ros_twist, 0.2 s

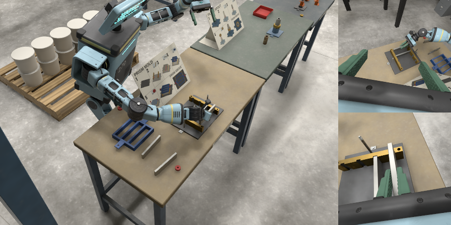R 651 -51 933, 22 76 -62, 96 -27 0, 12. L 498 276 1332, 53 -63 -57, -77 -64 0, 110. Base. Camera 879 -1332 2278, -24 65 -73, 93 36 1

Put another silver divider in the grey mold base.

right_twist: {linear: {x: -0.005, y: -0.007, z: -0.019}, angular: {x: 0.11, y: -0.03, z: -0.01}}
right_gripper: {position: 0.000}
left_twist: {linear: {x: 0.000, y: 0.000, z: 0.000}, angular: {x: 0.00, y: 0.00, z: 0.00}}
left_gripper: {position: 0.110}
cmd_vel: {linear: {x: 0.000, y: 0.000}, angular: {z: 0.00}}
